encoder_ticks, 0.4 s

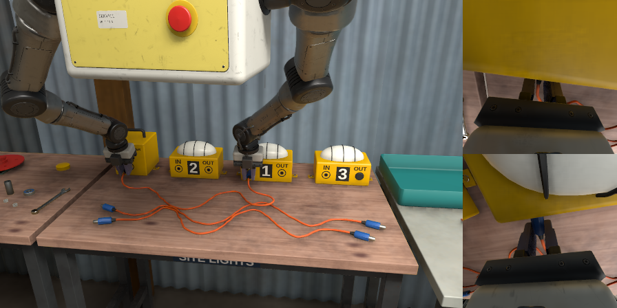R joints 56 -3 -112 43 -116 45 -124, 537 19 47, 21 4 -98, 17 -99 0, 18. L joints 19 48 -48 71 44 -45 32, 459 457 45, 29 5 -96, 17 -99 0, 18. Torso joints 599. Base. Camera -588 -300 589, 88 30 -37, 31 -95 -2
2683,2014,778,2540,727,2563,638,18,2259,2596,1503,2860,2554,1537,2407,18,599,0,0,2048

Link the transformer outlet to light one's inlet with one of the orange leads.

2683,1984,793,2467,755,2558,582,0,2283,2586,1506,2837,2561,1533,2388,0,598,0,0,2048
